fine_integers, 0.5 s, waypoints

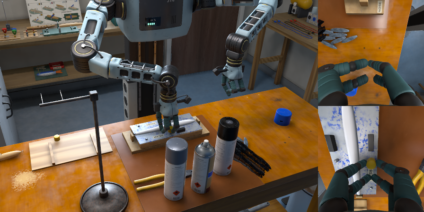R 467 -110 73, 0 0 -100, 100 0 0, 16, tips 19 -16 131, 19 17 131, -19 8 128, -19 -7 128. L 401 198 130, 0 0 -100, -100 0 0, 0, tips 1 0 132, 19 -13 106, -19 -13 105, -19 13 106. Base. Camera 1375 -523 824, -77 32 -55, 37 93 2
46671,-11037,7292,-22163,-22243,-3,1636,1861,-1557,13059,1857,1699,13098,-1857,788,12803,-1857,-721,12784,40083,19821,12989,-22249,22172,2,0,113,-24,13231,1857,-1301,10577,-1857,-1284,10546,-1857,1254,10561,0,0,0

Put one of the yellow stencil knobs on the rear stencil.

46684,-10987,6145,-22159,-22249,-5,141,1861,-823,12823,1857,674,12725,-1857,684,12799,-1857,-603,12738,40100,19831,12979,-22245,22167,15,0,89,-69,13214,1857,-1276,10560,-1857,-1280,10608,-1857,1245,10592,-6,-16,0
